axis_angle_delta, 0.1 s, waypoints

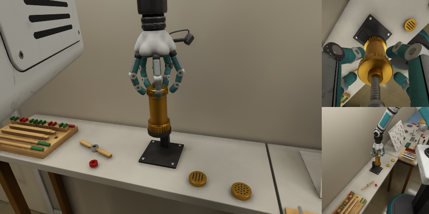R 477 -208 240, 0 0 -100, -78 63 0, 67, tips 0 -41 147, 40 -13 147, 25 34 147, -24 34 147, -40 -13 147. Base. Camera -67 -163 433, 90 -9 -42, -12 -99 -5

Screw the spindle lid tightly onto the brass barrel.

position: 0.0 0.1 0.0; rotation: -0.06 -0.06 -1.00 0.1; gripper: 4.1; thumb: 0.0 0.9 0.0; index: -0.9 0.3 0.0; middle: -0.6 -0.8 0.0; ring: 0.5 -0.8 0.0; little: 0.9 0.3 0.0
base: 0.0 0.0 0.0
